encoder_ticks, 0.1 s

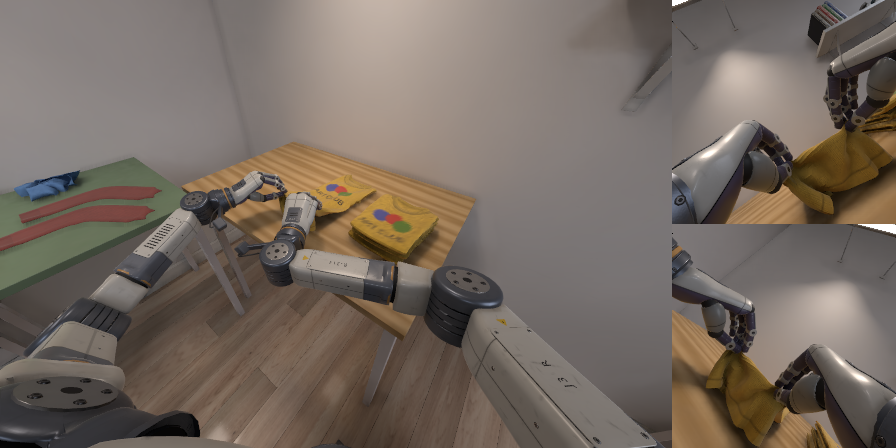R joints 71 -17 -93 75 -21 -85 86, 589 257 83, 82 6 -57, 56 16 82, 0, tips 15 40 125, 20 54 126, 3 55 126, -13 47 122, -28 49 109. L joints 23 54 -11 82 140 -41 -80, 643 361 82, 64 -55 -54, -41 35 -84, 0, tips 17 -44 121, 21 -58 125, 4 -55 124, -12 -52 121, -27 -54 109. Torso joints 532. Base. Head 17 40. Camera 131 25 453, 73 23 -64, 30 -96 0
2852,1854,994,2903,1810,1083,3030,0,15,40,125,20,54,126,3,55,126,-13,47,122,-28,49,109,2314,2663,1927,2983,3636,1583,1142,0,17,-44,121,21,-58,125,4,-55,124,-12,-52,121,-27,-54,109,532,0,0,2048,2244,2505

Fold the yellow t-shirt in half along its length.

2826,1854,1003,2907,1788,1090,3021,0,17,62,115,20,40,121,4,48,122,-13,47,122,-28,49,109,2292,2666,1939,2986,3641,1579,1136,0,17,-54,117,20,-47,121,4,-53,123,-12,-53,121,-27,-54,109,533,0,0,2048,2243,2505
